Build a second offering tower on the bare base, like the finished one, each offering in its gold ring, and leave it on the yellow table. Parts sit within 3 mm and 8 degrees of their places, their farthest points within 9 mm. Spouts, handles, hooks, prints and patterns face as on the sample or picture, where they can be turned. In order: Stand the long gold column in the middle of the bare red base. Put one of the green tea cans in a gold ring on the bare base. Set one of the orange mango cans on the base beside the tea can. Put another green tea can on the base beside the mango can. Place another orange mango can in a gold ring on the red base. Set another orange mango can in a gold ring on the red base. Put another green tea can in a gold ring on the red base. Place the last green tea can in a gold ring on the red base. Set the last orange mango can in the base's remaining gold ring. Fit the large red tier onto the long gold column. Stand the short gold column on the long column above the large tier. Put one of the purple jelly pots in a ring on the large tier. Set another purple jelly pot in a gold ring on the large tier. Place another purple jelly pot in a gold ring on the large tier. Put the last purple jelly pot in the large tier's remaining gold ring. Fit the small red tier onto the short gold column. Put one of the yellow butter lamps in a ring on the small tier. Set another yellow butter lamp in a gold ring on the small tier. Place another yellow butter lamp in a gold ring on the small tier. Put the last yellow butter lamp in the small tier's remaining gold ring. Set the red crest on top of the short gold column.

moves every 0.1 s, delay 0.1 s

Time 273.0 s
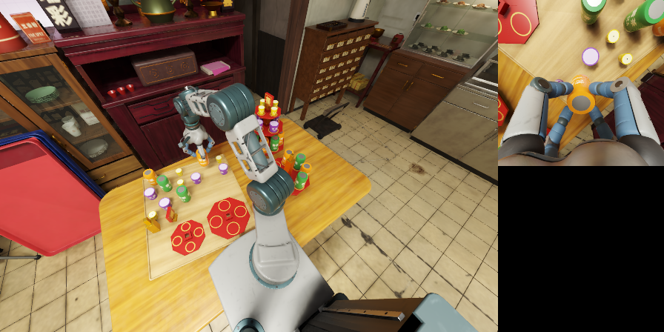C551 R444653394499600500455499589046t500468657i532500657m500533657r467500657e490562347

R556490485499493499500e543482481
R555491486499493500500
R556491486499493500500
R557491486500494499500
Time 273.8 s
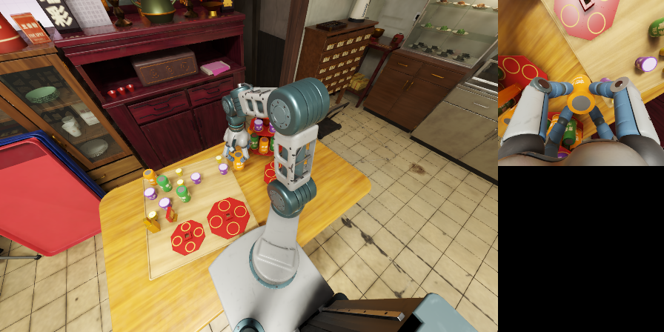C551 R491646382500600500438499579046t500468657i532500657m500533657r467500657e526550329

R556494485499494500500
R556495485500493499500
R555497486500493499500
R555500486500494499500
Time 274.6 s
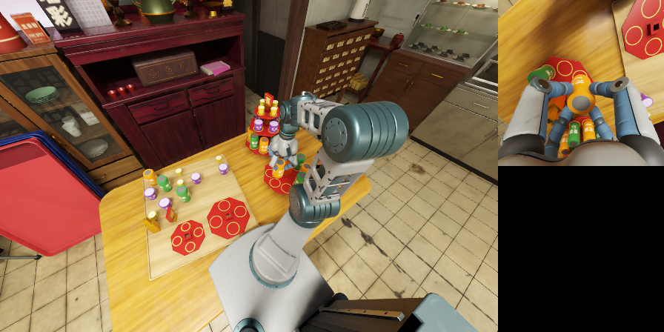C551 R538646370499600500425499566046t500468657i532500657m500533657r467500657e548549307

R533531491500497499500
R519537495500498499500
R507537498e506503525
R501529500500499500500e505504521
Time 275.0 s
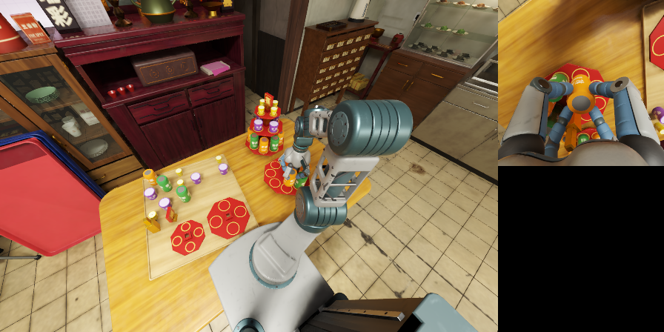C551 R550660367500600500422500562046t500468657i532500657m500533657r467500657e552549310

R500518499e503504513
R499508500
hold
hold
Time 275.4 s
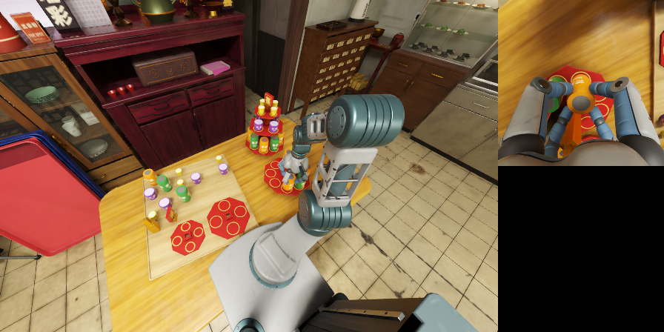C551 R550667367499600500421500562046t500468657i532500657m500533657r467500657e553550317

hold
R500502500t500510497i486501495m499483493
R500506500
R500508500
R499506500e503503505
R499504500e503503503
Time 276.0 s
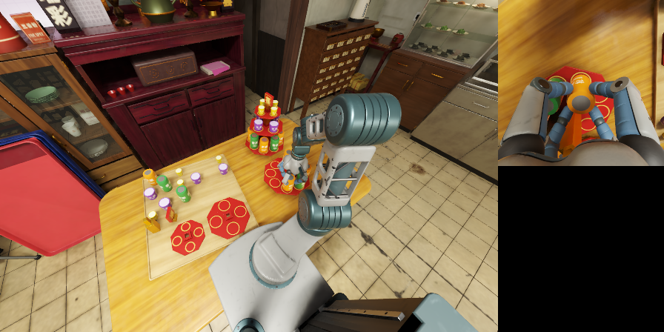C551 R550669367499600500421500562046t500468657i532500657m500533657r467500657e553551318

R500503500t500508497i489501496m499487495r513501495e501502502
R500502500t500503499i496500499m500496499r504500499e500501501
Rt500499500i501500500m500501500r499500500
Rt500497500i503500500m500503500r497500500
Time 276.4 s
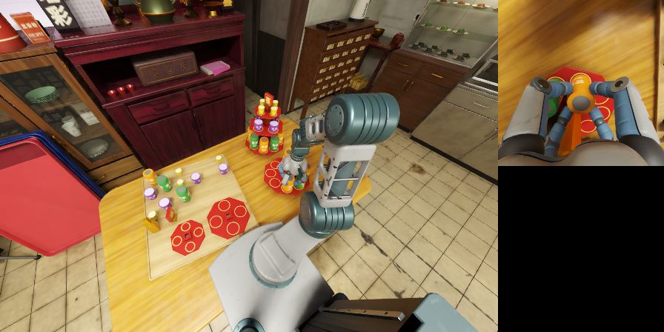C551 R550671367500600500421500562047t500468657i533500657m500534657r467500657e554551319

Rt500495500i505500500m500504500r495500500
hold
Rt500497500i502500500r498500500
Ri501500500
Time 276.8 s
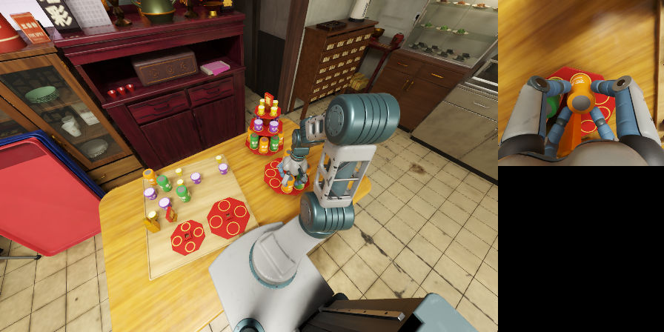C551 R550671367499600500421500562055t500463658i537500657m500537658r462500658e554551319

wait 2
R500496500
R500491500
R500481500
R500473500t500496500i505500500m500504500r496500500
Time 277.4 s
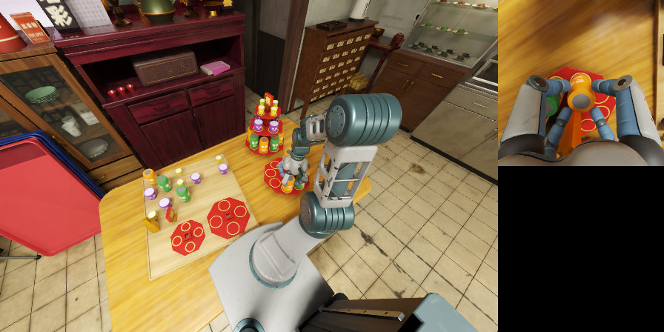C551 R550669367499600500421499562058t500462658i538500657m500538658r462500658e554551318

R498467500
R494465500
R481470498i501500500
R467478497
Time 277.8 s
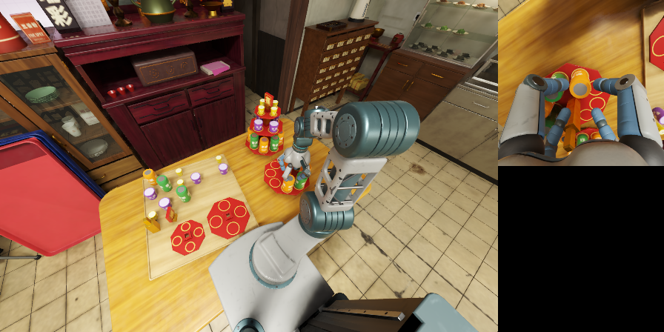C551 R549656367500600501421499562065t500458658i542500657m500542658r458500658e554549308

R455487496
R449493496
R446497495
R445500495
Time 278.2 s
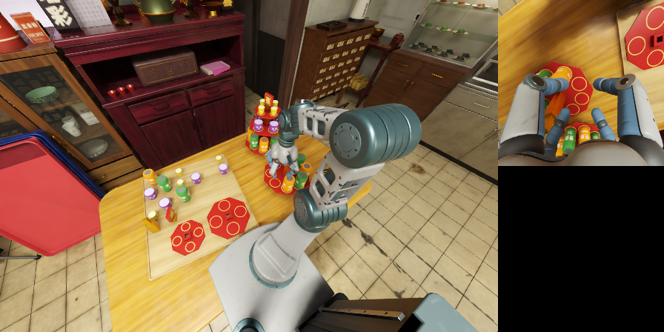C551 R532649366500600501421500562065t500458658i542500657m500542658r458500658e551549305

R445502495
R445503495
R445504495
R446505495
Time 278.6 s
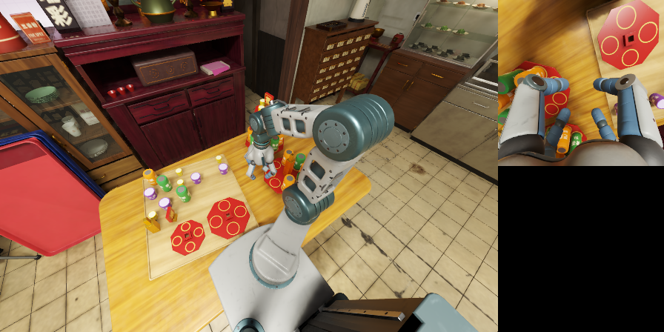C551 R509650363500600500421500562065t500458658i542500657m500542658r458500658e545549311

R446506495
R446505495
R446505495
R446506495e465504520
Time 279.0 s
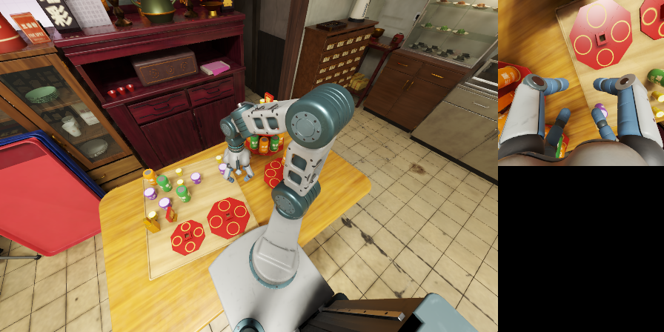C551 R484652361500600500421500562065t500458658i542500657m500542658r458500658e528549322

R446506495e463506518
R447507495
R445508496
R445508496
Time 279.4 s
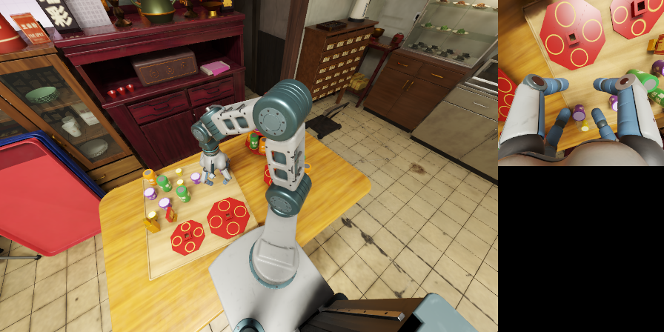C551 R464655359500600500421500562065t500458658i542500657m500542658r458500658e516551327

R447509495
R447511495
R448513495
R450515495
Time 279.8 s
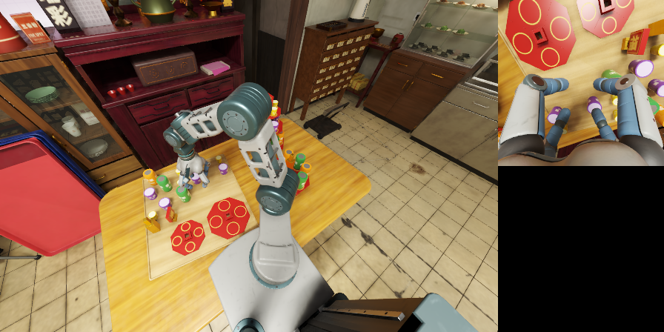C551 R441659356500600500421500562065t500458658i542500657m500542658r458500658e497556331

R457517496
R466518497
R480516499
R491512500
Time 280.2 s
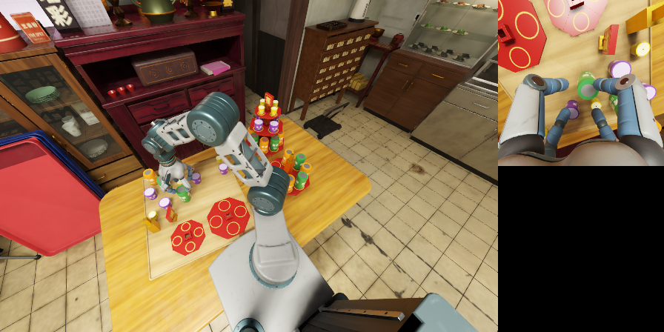C551 R423666354500600500421500562065t500458658i542500657m500542658r458500658e480562333

R497507500
R499502500500500500500
hold
R501500500
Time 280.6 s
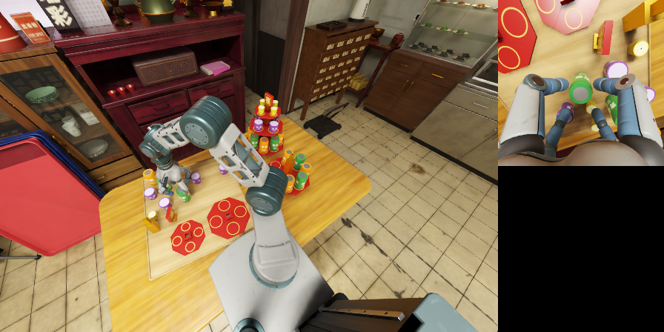C551 R420669354500600500421500562065t500458658i542500657m500542658r458500658e476564333

hold
R501503500
R501508500
R501512500
